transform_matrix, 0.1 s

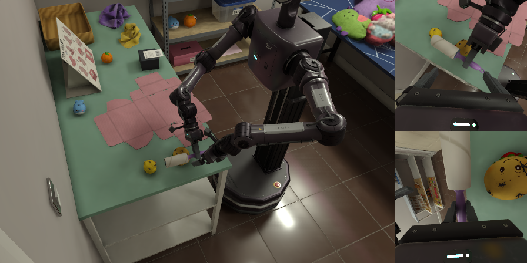R 522 182 872, 3 65 -76, -5 -76 -65, 21. L 520 241 945, 24 -52 -82, -91 -42 0, 110. Base. Camera 917 955 2015, -30 -59 -75, -91 41 4
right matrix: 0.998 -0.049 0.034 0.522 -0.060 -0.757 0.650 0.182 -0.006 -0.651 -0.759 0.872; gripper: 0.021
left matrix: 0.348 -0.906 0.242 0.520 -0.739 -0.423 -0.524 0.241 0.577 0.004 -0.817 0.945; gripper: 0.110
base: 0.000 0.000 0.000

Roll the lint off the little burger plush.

right matrix: 0.960 0.243 0.139 0.533 0.132 -0.832 0.539 0.147 0.247 -0.499 -0.831 0.871; gripper: 0.000
left matrix: 0.347 -0.906 0.242 0.520 -0.740 -0.423 -0.522 0.239 0.576 0.003 -0.818 0.945
